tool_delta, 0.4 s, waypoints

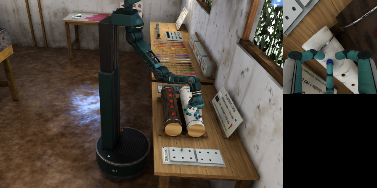R 393 922 1275, 1 100 0, -35 0 94, 30, tips 0 -24 136, 21 12 136, -20 11 138. Base. Camera 1063, 2 51 86, 100 -5 0

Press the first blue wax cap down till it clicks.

R473556485501501499505t500500500i500500500m495502502 B500500501
